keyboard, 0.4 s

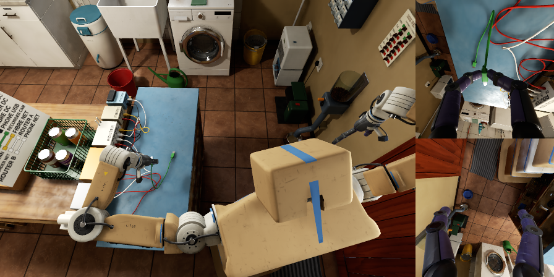R 577 811 435, 0 100 0, -97 0 -24, 126, tips 0 -74 146, 0 74 147. L -291 919 375, 13 94 31, -98 16 -7, 5, tips 0 11 145, 0 -11 145. Base. Camera 1077, -3 88 48, 100 3 0

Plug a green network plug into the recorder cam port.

L> a71 f18 s59 i4 q32 l9 x5
